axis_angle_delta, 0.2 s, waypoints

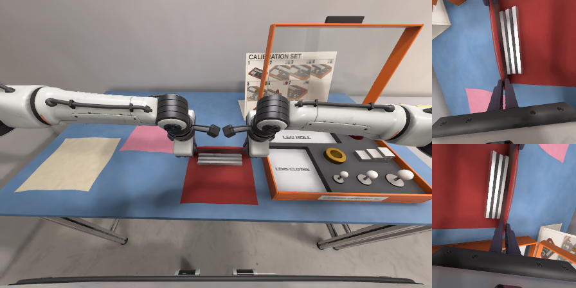R 501 -116 60, 43 -1 -90, 90 -1 43, 8. L 504 85 60, 43 -1 -90, -90 2 -43, 6. Base. Head 0 48. Camera 149 0 471, 67 0 -74, 0 -100 0

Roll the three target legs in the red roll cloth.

right position: -1.1 -0.1 0.1; rotation: 0.01 -1.00 0.01 3.8; gripper: 0.8
left position: -1.0 0.0 0.1; rotation: 0.00 -1.00 0.00 3.5; gripper: 0.6
base: 0.0 0.0 0.0
